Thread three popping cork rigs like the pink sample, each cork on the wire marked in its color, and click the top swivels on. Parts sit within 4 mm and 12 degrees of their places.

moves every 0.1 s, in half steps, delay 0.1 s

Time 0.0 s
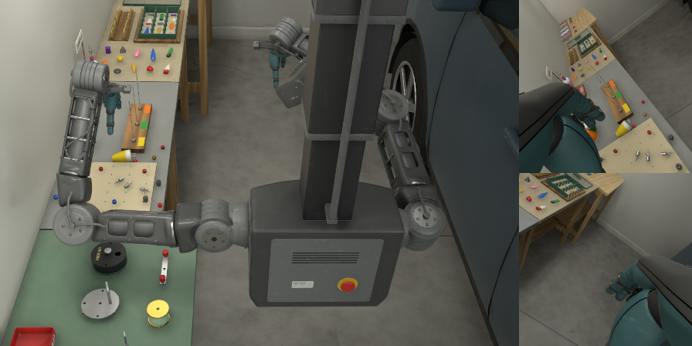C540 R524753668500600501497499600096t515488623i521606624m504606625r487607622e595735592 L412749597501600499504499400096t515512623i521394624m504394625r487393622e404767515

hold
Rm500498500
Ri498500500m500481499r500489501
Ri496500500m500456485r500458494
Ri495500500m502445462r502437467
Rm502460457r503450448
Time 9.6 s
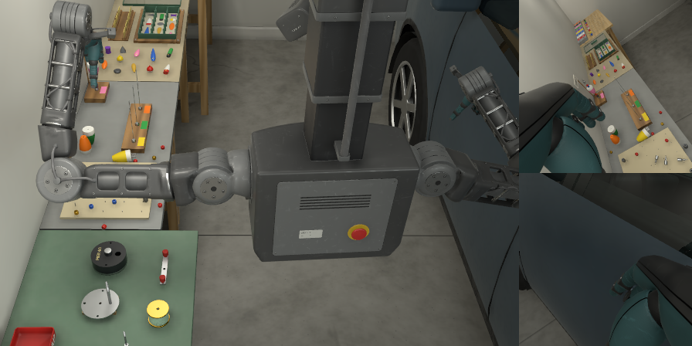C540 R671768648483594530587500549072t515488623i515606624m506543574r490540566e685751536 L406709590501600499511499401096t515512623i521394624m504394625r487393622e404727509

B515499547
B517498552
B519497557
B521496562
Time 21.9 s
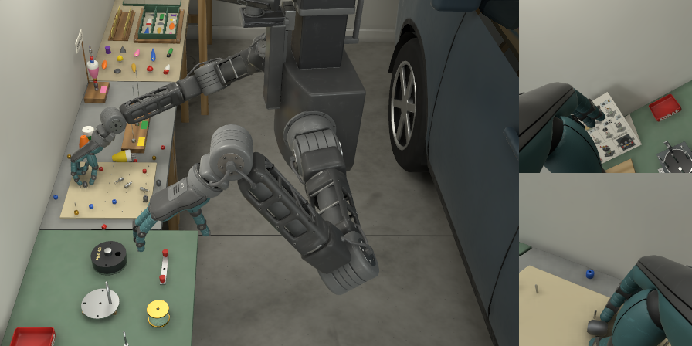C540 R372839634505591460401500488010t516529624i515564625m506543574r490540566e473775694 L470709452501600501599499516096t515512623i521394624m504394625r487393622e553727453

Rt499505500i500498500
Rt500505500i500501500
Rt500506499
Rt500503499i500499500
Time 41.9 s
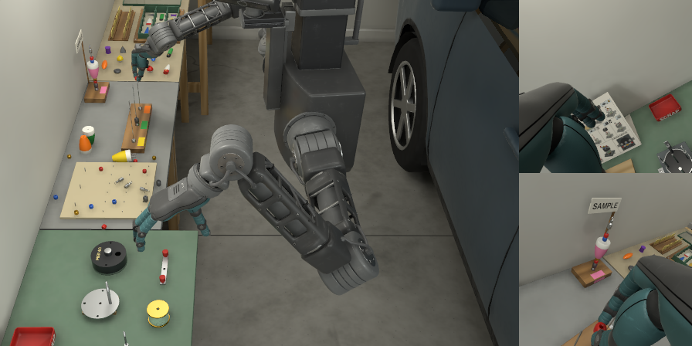C540 R406790717480597488447500585001t515536625i516560626m507544570r490540562e512723737 L470709452501600501599499516096t515512623i521394624m504394625r487393622e553727453

R484512481
R490514488
R495510495
R500510500
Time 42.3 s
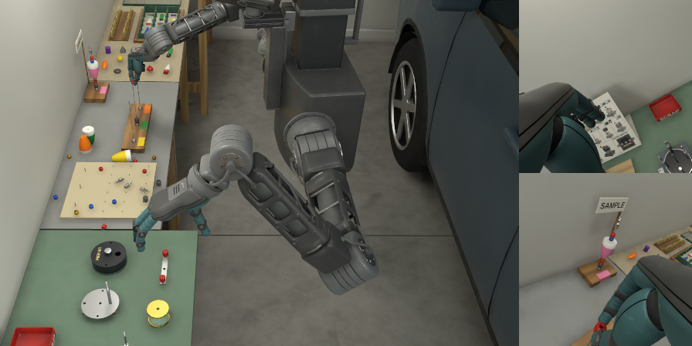C540 R404791714480597487447500585001t515536625i516560626m507544570r490540562e508726737 L470709451501600501599499516096t515512623i521394624m504394625r487393622e553727453

R500512500
R500516500
R502516500
hold
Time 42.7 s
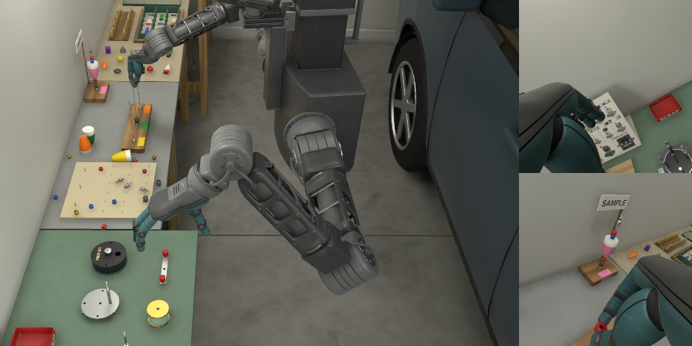C540 R403793713479597487447500585002t515535625i516559626m507544570r490540562e507726736 L470709452501600501599499516096t515512623i521394624m504394625r487393622e553727453

hold
R500506502
hold
hold
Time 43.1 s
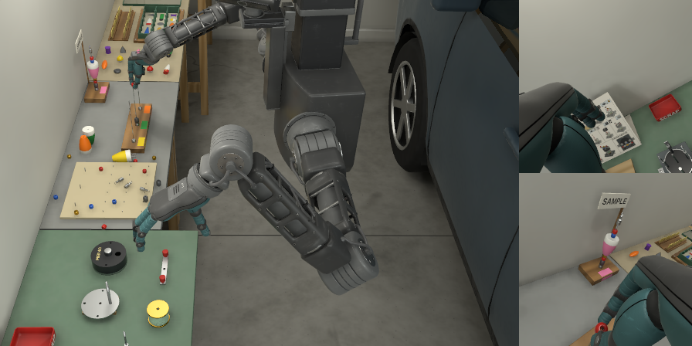C540 R403794713479597488447500585002t515534625i516559626m507544570r490540562e507726736 L470709452500600501599499516096t515512623i521394624m504394625r487393622e553727453

R502498500
R504490499m500500499r500501500
R513478506
R523472514498500500500t500502500
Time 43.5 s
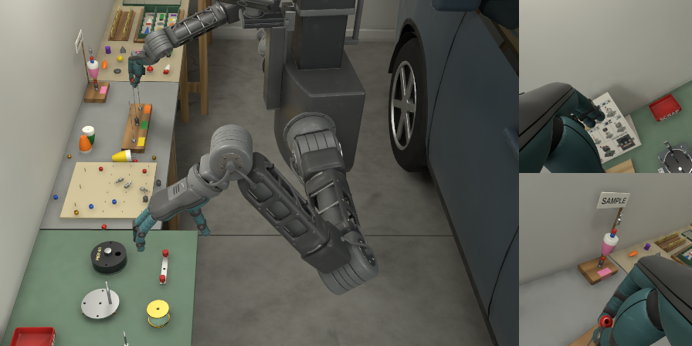C540 R404794714480597488447500585000t515540624i516558626m507544570r490541562e508726737 L470709452500600501599499516096t515512623i521394624m504394625r487393622e553727453

R521478516
R512490510t500503499
R505498503i500499499
Rt500501500
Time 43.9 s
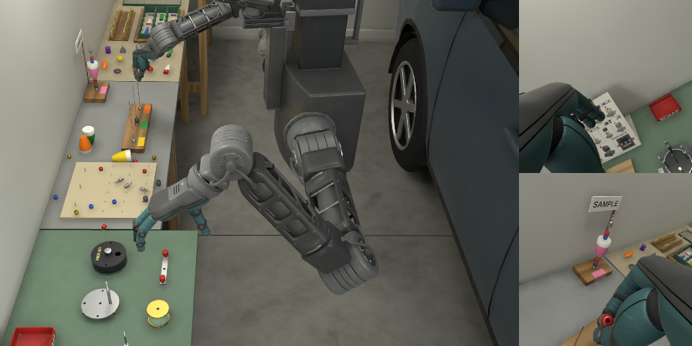C540 R407790716479597487447500585000t515541624i516556625m507544569r490541562e512722737 L470709452501600501599499516096t515512623i521394624m504394625r487393622e553727453

hold
Rt500501500i500499500
hold
hold
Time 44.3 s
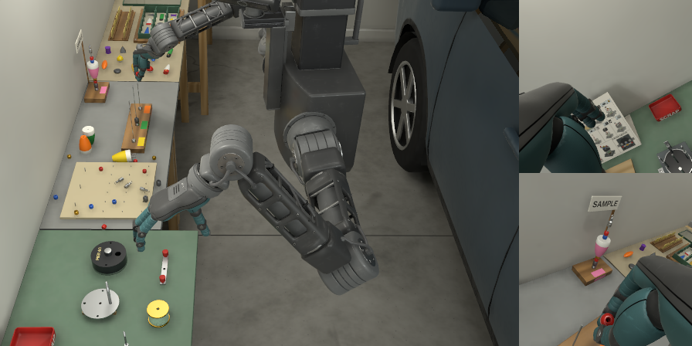C540 R408790716479597487447500585000t515541624i516555624m507544569r490541562e513722737 L470709452501600501599499516096t515512623i521394624m504394625r487393622e553727453

Rt500502501i500498501m500500505r500499504e502508502
hold
Rt500500499i500500499e507512503
Rt501502498i501497498m500500499r500500499e507510503
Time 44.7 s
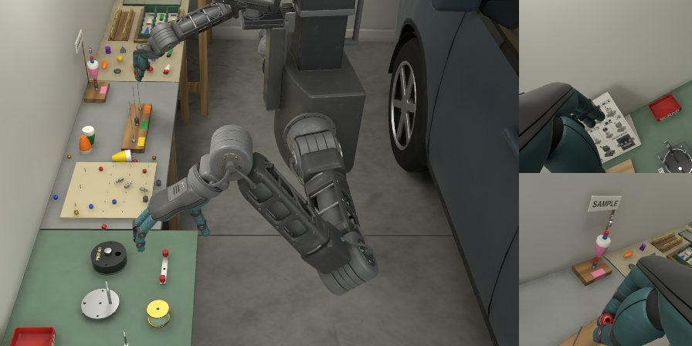C540 R408790716479597487447500585000t515541625i516556626m507543573r490540565e513723737 L470709452501600501599499516096t515512623i521394624m504394625r487393622e553728453

Rt501505498i501495498m500500497r500500498
Rr500500497e504506501
Rt500504500i500496500m500500498
Rr500501498
